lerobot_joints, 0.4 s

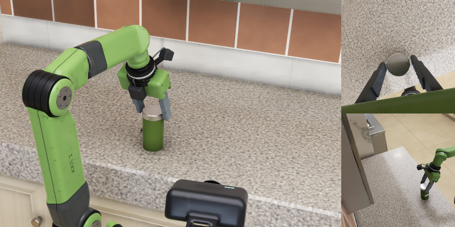R joints -35 -14 109 -20 73 160, 257 179 94, 32 22 -92, 57 -82 0, 62. Camera -250 -886 758, 40 77 -49, 89 -45 2
{"j1.pos": -34.8, "j2.pos": -13.6, "j3.pos": 108.7, "j4.pos": -20.3, "j5.pos": 72.8, "j6.pos": 159.7, "grip.pos": 60}

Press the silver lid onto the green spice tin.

{"j1.pos": -34.8, "j2.pos": -13.6, "j3.pos": 108.6, "j4.pos": -20.3, "j5.pos": 72.8, "j6.pos": 159.9, "grip.pos": 100}
